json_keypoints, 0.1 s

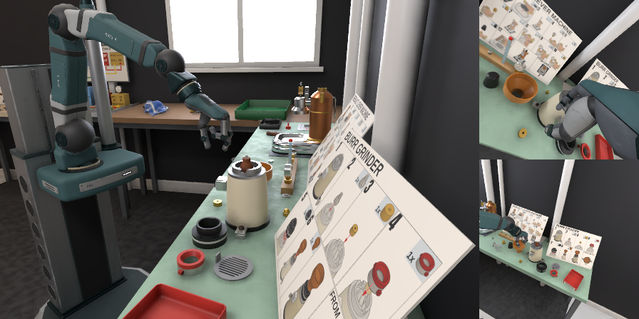R 549 144 981, 0 0 -100, 97 25 0, 21, tips 15 22 124, 15 73 125, 7 43 74. Base. Camera 1123 -459 1225, -60 73 -33, 78 63 -2
{"arm": {"points": [549.1, 144.0, 1100.7, 529.4, 138.9, 980.7, 569.4, 149.3, 980.8], "thumb": [15.2, 21.6, 124.2], "index": [14.9, 72.8, 125.4], "middle": [6.7, 43.1, 74.3]}, "base": [0.0, 0.0, 0.000]}

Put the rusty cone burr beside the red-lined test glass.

{"arm": {"points": [583.7, 138.8, 1136.8, 563.9, 134.2, 1016.8, 604.2, 143.7, 1016.9], "thumb": [15.4, 21.7, 124.2], "index": [14.9, 73.5, 125.4], "middle": [6.6, 43.4, 74.0]}}
